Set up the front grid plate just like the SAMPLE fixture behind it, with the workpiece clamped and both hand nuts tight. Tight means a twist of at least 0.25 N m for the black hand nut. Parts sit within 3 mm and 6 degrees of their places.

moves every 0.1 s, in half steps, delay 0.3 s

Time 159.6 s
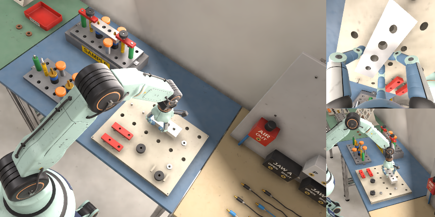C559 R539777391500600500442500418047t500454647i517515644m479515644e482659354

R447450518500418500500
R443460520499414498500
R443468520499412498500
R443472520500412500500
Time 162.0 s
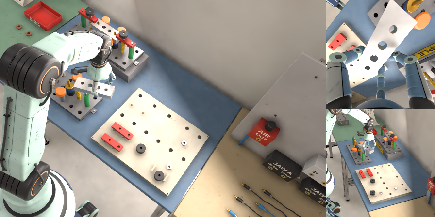C559 R472748416499600499513501599047t500453647i516515644m479514644e445638348

R443484520500414503500
R443484520500412503500
R443484520498412501500
R443486520498414501500
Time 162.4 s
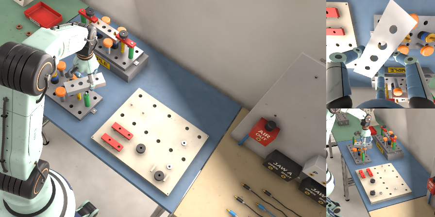C559 R459745421500600498449502586047t500453647i516515644m479514644e442638349

R443490520498412501500
R443492520498412501500
R443496520500414500500
R443500520500412500500
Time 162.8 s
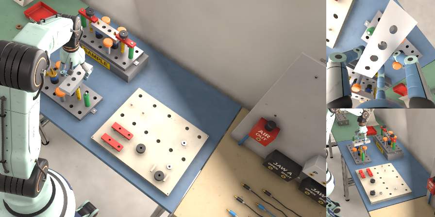C559 R447742426500600497407501536047t500453647i516515644m478514644e438638351

R443508520498412501500
R443516520498412501500
R451530517500424500500
R459548514500438500500
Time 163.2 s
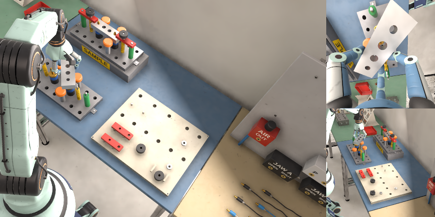C559 R436742430502600498402501479047t500453647i516515644m478514644e435639354

R473552510500460500500
R489540505502480499500
R498522501
hold
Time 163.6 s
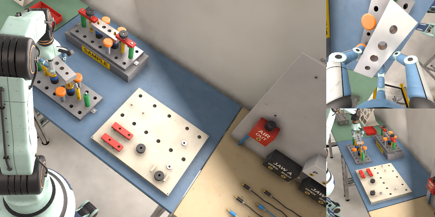C559 R424748434503600498432501426047t500453647i516515644m478514644e431642361

hold
hold
R500500497500498500500
R499504496
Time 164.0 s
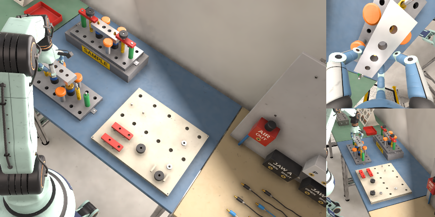C559 R422756435503600499443501418047t500453647i516515644m478514644e430644364

R499510496500498500500
R500516497
R500516500
R500512500
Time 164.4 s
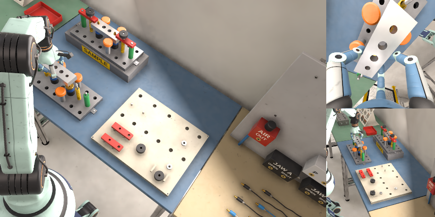C559 R422757434503600499444501417047t500453647i516515644m478514644e430644364

R500514500
R500522497
R500526500
R500524500
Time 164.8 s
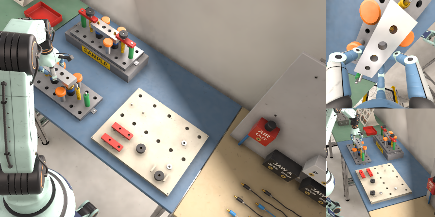C559 R422761434503600499444501417047t500453647i516515644m478514644e430645365

R500518500
R500514500
R500510500
R500504500
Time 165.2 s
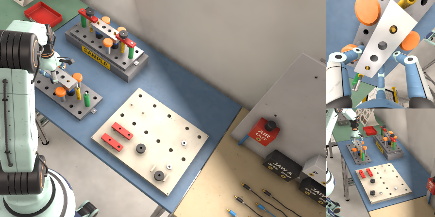C559 R422767434503600499444500417047t500453647i516515644m478514644e430647368

hold
hold
R500502500498500501500t500516497i499489498m501494499
Rt500501500i499500500m501500500
R500502500500500500500t500498500i502501500m498501500
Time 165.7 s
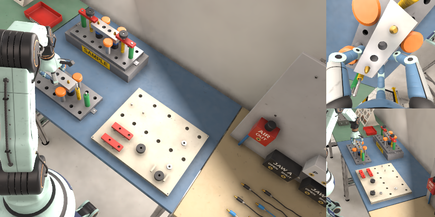C559 R422769434503600499444501417047t500453647i516515644m478514644e430648370

Rt500496500i504502500m495501500
Rt500491500i517507501m483508501
Rt500491500i527511501m479510502
Rt500497500i522507501m485507502
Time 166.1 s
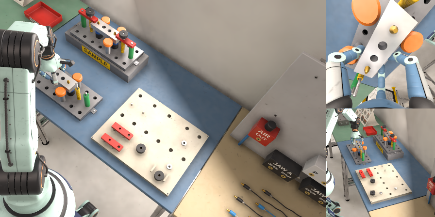C559 R422769434502600499444500417049t500451647i516517645m479516644e430648370

Rt500504500i512502501
R501500502t500508500i505500501
R503498505t500507500
R505484504i503500500
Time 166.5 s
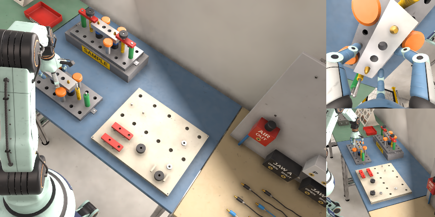C559 R422769434502600499444500417084t500442647i538525646m460524646e430648370

R504462502500502500500
R507436495500508500500i500499500
R515414490500516500500i499500500
R529410479500532500500
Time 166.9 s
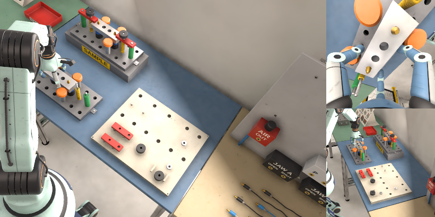C559 R422768435502600499444500417082t500450647i542525647m458524646e430648370

R547420469500552500500i499500500
R558444461498568501500
R565468457498574501500
R566490458500576500500
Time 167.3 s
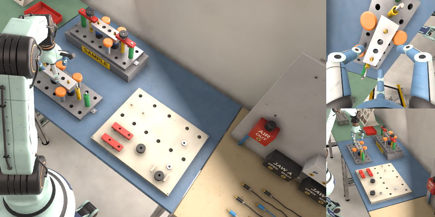C559 R426751433502600499433501425082t500451647i543524647m458524646e432642360

R566504458499576498500
R566514458499574498500
R566520458500574500500
R565524457500576500500
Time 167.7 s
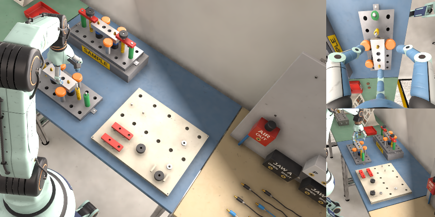C559 R439743424500600499404500471082t500451647i542524647m458524646e436637349

R567526456499576498500
R566528458499574498500
R566526458499574498500
R565526457500576497500
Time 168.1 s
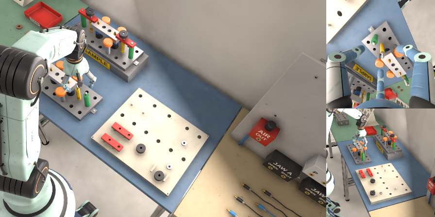C559 R454747414499600499404499528082t500451647i542524647m458524646e440635344

R563526458500574497500
R565528457500574500500
R568530457500576500500
R566530458500574497500
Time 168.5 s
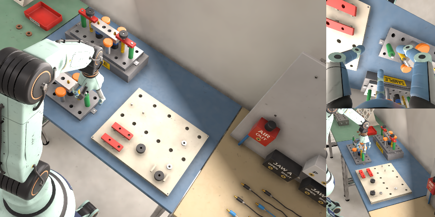C559 R468753405499600499434500575081t500451647i542524647m458524646e443635342

R567532456498576497500
R567536456499576498500
R566540458500574497500
R561544462499568498500
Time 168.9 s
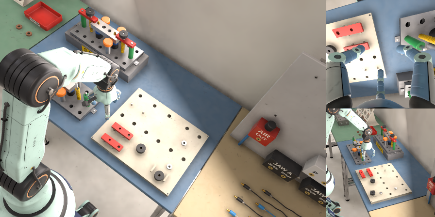C559 R482759396499600500485500599081t500451647i542524647m458524646e448636342

R550550467499558498500
R537548476499544498500
R520538486499522498500
R507524495500508497500
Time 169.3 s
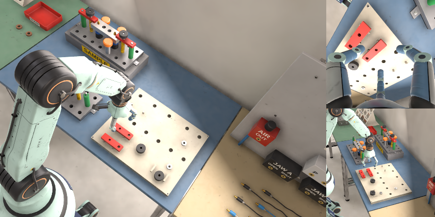C559 R495766387499600500534500594081t500451647i542524647m458524646e456639345

hold
R500502500
hold
hold
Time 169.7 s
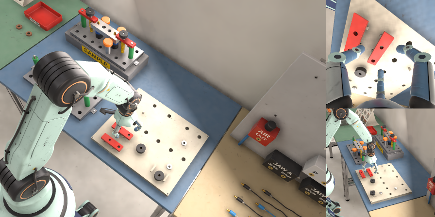C559 R502776383500600500558500581081t500451647i542524647m458524646e462643348

R500504500500498500500t500512500i490494500m510494500
R500510500
R500518500t500504500i497499500m503499500
R500524500t500507498i491495498m509495498
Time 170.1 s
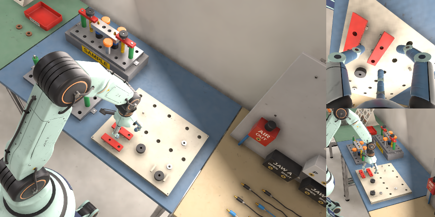C559 R502776383500600500558500581081t500451647i542524647m458524646e462643348

R500520500t500503500i497498500m503498500
R500516500t500509498i490494498m510494498
R500510500t500500501i500500501m499500500
R500506500m498501501
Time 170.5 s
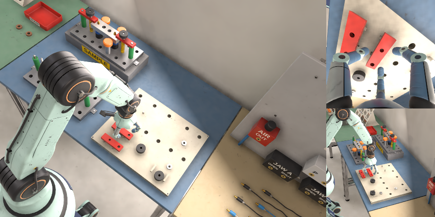C559 R502781383500600500558500582057t500463646i532518646m469518646e464645350

Rt500497501
Ri502501500
hold
hold
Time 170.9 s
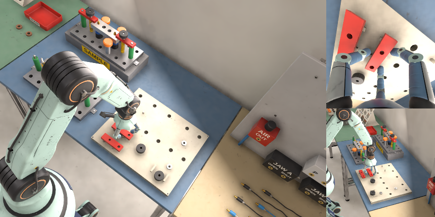C559 R502783382500600500558500582053t500465647i530517647m470517646e466646351

Rt500506500i496497500m504497500
Ri496498500
Rt500506500i496498500m505498500
Rt500506500i496498500m505498500
Rt500506500i496498500m505498500
Rt500501500i496498500m504497500
